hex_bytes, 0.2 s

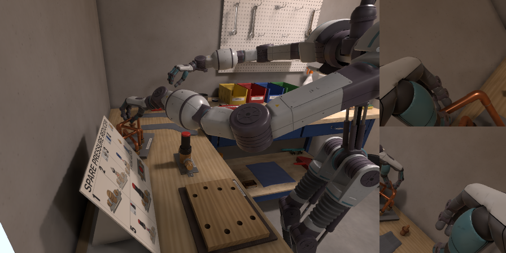R -99 290 1383, -51 83 -24, -69 -55 -47, 23, tips 22 37 153, 34 80 154, 9 80 155. L -297 391 977, -45 87 18, 82 49 -28, 8, tips 21 -43 153, 34 -72 155, 8 -73 154. Base. Camera 1394, 1 40 92, 100 -3 0

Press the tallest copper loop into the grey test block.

800800800800800800CED8008008008008008008008008007FD7E47CE7EE7EF7ECFFF800800800800800800800800800800800800
